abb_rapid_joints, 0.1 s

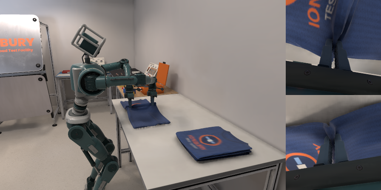R joints 91 6 -104 64 -83 78 58, 533 -4 61, -1 0 -100, -1 -100 0, 7. L joints 101 12 -112 112 -88 68 97, 338 -3 61, 1 0 -100, -1 -100 0, 7. Torso joints 374. Base. Camera 42 -1416 581, 27 92 -28, 96 -28 -1
T_ROB_R: MoveAbsJ [90.8,5.9,-103.7,64.4,-83.2,78.4,58.1], vmax, fine, tool0;
T_ROB_R: g_MoveTo 7.4;
T_ROB_L: MoveAbsJ [100.9,12.2,-111.7,112.4,-87.9,68.3,97.4], vmax, fine, tool0;
T_ROB_L: g_MoveTo 7.4;
Set_torso [373.9];
Set_base [0.0,0.0,0.0];

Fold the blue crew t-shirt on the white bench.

T_ROB_R: MoveAbsJ [92.2,6.0,-102.8,64.4,-82.3,80.0,57.8], vmax, fine, tool0;
T_ROB_R: g_MoveTo 4.2;
T_ROB_L: MoveAbsJ [102.4,12.7,-110.1,112.8,-85.8,69.7,96.8], vmax, fine, tool0;
T_ROB_L: g_MoveTo 5.8;
Set_base [-0.2,0.1,0.0];
